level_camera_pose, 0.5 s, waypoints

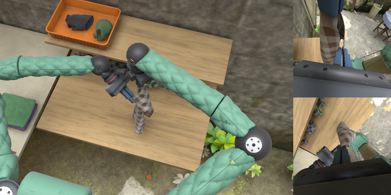R -24 1222 706, 0 100 0, 56 0 -83, 3. L -53 1328 686, 66 57 -48, -58 0 -81, 5. Base. Camera 1705, 0 89 46, 100 -1 0
R494806427500600500556500417003 L487832421566557452442500419005 B500500500

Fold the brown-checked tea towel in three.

L487832421566557452442500419000
